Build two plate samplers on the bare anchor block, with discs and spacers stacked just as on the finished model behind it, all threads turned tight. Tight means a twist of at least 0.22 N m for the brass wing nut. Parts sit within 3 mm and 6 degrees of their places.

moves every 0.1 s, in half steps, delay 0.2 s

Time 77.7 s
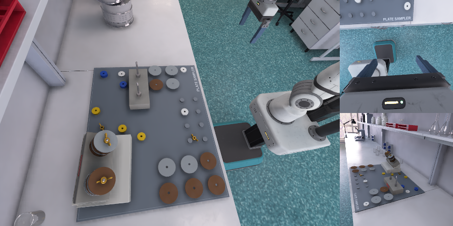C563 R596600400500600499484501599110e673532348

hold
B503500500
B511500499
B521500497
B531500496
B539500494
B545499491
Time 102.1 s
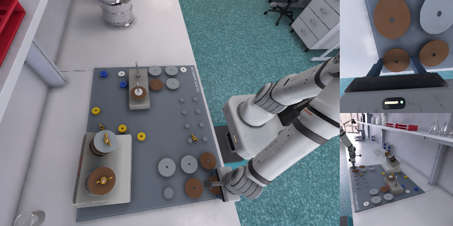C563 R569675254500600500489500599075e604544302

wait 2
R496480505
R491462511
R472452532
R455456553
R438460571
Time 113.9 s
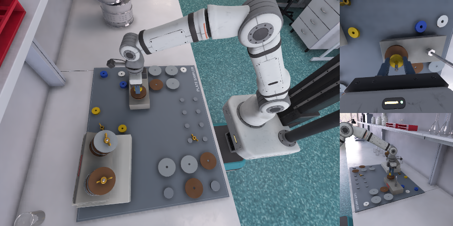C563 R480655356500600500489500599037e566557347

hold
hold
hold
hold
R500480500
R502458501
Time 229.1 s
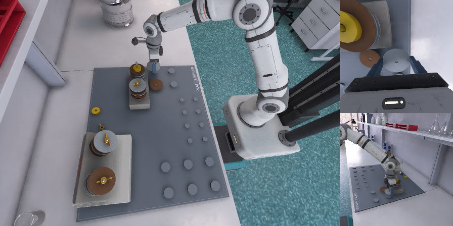C563 R495659403500600500488500599075e571557368

R467410468
R467422468
R465438467
R456468459
R449492454
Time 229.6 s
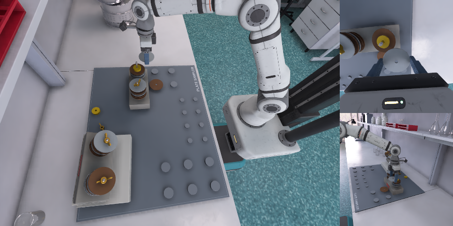C563 R485637393500600500488500599075e571556362

R456508459
R468510472
R486506486
hold
hold
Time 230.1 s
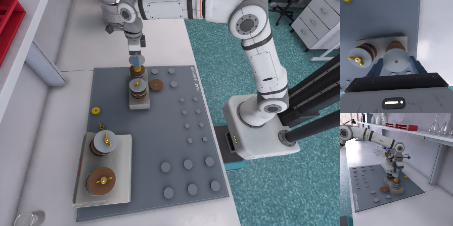C563 R477638386501600500488500599075e565560360

hold
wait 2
R500506500
R499512502
R499516502
R500518500
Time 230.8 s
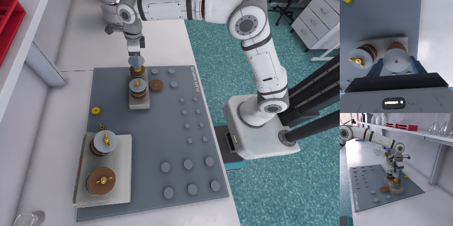C563 R477639386500600500488500599075e564561360

R501528498
R500536500
R500536500
R500526500502500501513
R500512500
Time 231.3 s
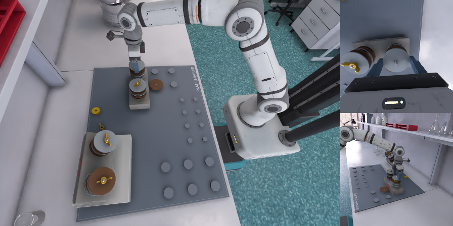C563 R477647386501600500488500599075e563562360

hold
hold
hold
hold
R497482495
R487466487499502502500
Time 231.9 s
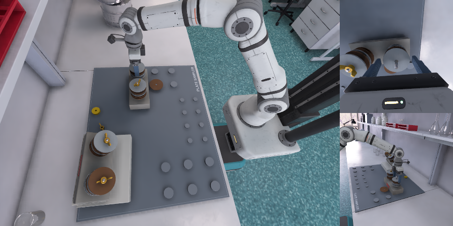C563 R477649386500600501488499599088e563562360

R465462464500504510500
R443472444500506516466
R426488426501506518500
R420504421499506520500
R420528421498506519500
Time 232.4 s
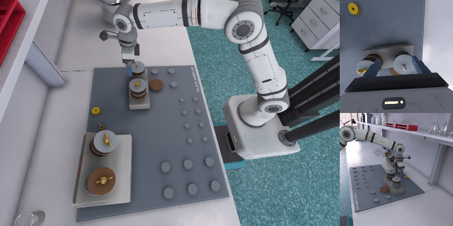C563 R464642373489599501492498600082e561563355

R423542423499506517500
R426556426499504517500
R428558430499504517500
R430558431497506516500
R428558430497506516500
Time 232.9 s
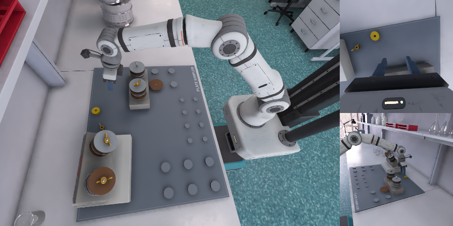C563 R445654353475597501497499600054e551573347

R430558431499504517500
R436552436500504516500
R452540451498504512500
R467528468498502509500
R483514486
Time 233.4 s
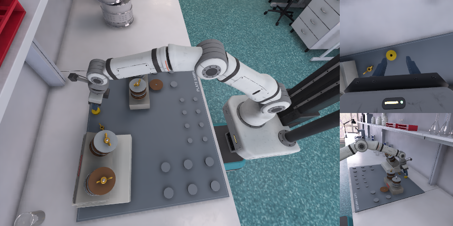C563 R430667338464593501502500600054e542588339

hold
hold
hold
hold
R500516500
R501534498
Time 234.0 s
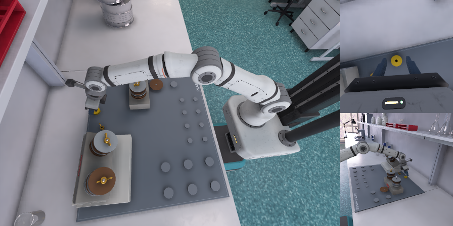C563 R428668337463593501502500600054e541590338

R501544498
R500538500
R500522500
hold
hold
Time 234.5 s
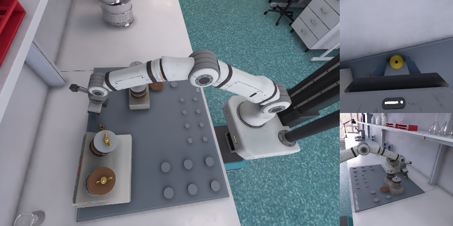C563 R428677337463593501502500600054e539593338

R500498500500500500472
R500500500
hold
hold
hold
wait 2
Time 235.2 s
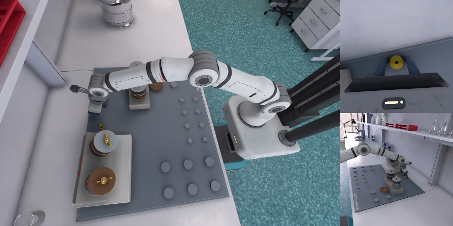C563 R428677336463593501502500600043e539593338

hold
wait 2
R503480503
R508458506
R522434523
R538426538
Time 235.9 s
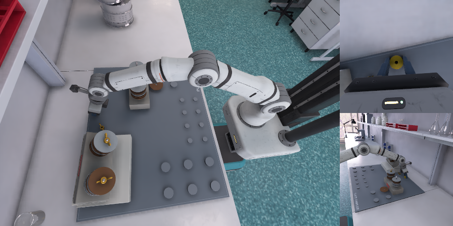C563 R428674337463593501502500600036e540591338

R550420550
R556420555
R556422558
R558424559
R558424559
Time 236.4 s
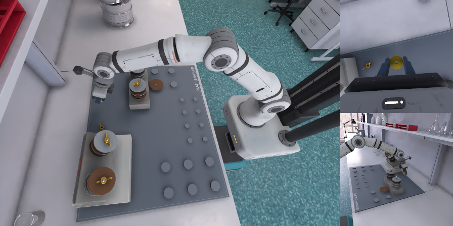C563 R441653349462593501502500600036e552571344

R559424558
R562434563
R567450569
R572472573
R575490576
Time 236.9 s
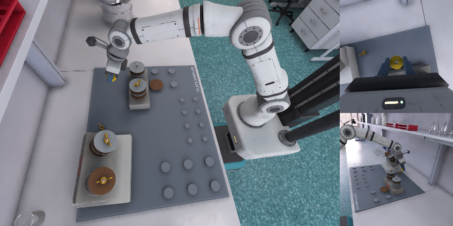C563 R454637364462593501501500600036e567556351

R574504574
R569508571
R553510555
R535506536
R516504518
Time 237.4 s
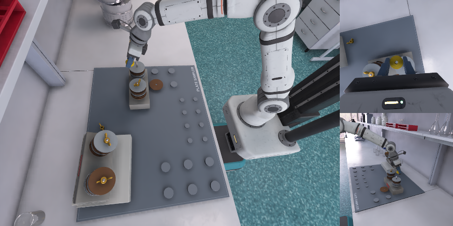C563 R474636383462593500501500600036e579548357

hold
hold
hold
R501506498
R500514500
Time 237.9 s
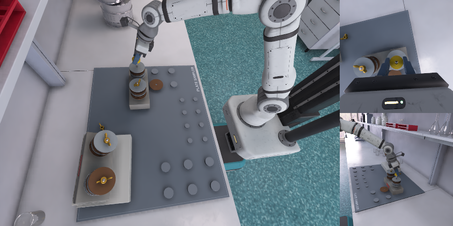C563 R476636386463593501502500600036e580548357

R500518500
R500518500
R500524500
R500532500
R500532500
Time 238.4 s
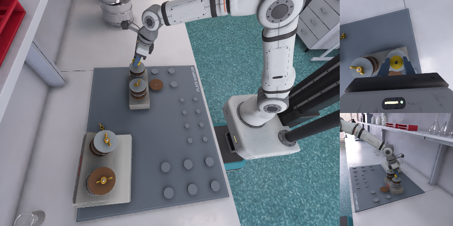C563 R476642386463593501502500600036e579549358

R500522500502500501513
R500510500
R500504500500500500500
hold
hold
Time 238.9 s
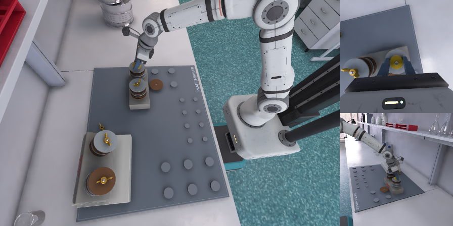C563 R475646386462593501502500600046e577550358

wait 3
R507484498
R517470495501498496500
R535472492501494486500
R552488490501492473500
R561508488501490467500
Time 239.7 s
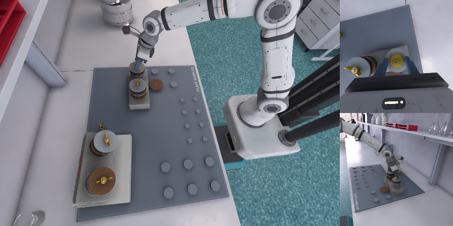C563 R478642385465594501501499600049e580548357

R565524486502490468539
R561556488501492473500
R553584489502494478500
R546600491499494482500
R540594491500494484500
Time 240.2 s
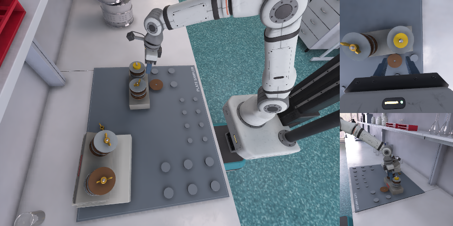C563 R493649382489599500493499600060e579549357

R531574494500496487500
R521550496501498493500
R511524496
R506506499501500498500
hold
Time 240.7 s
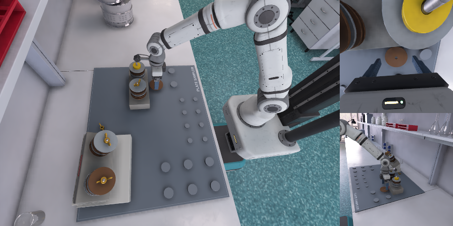C563 R501669380499600500489500599088e573553358

R500500500
R500502500
R500514500
R500526500
R500530500
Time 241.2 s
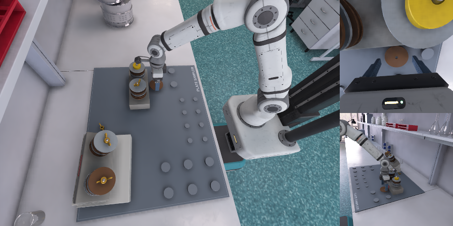C563 R502669380500600501489499599088e572553358

R502528501
R502516501
hold
hold
R500500500499500502475
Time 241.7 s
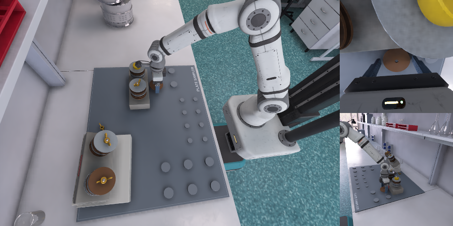C563 R502675380500600501489499599088e570555359

hold
hold
hold
hold
hold
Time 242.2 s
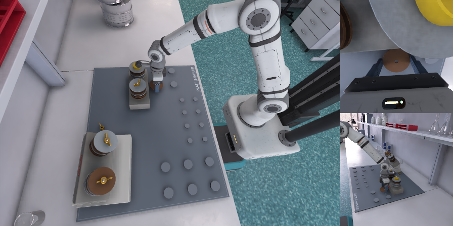C563 R502675380500600500489500599075e570555359

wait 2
R500482500
R497460500
R493434502
R490418502
R483406505
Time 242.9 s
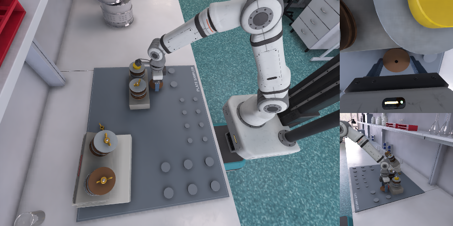C563 R501670380499600500489500599075e573553358

R479402504
R476400504
R475406506
R463424508
R447450511
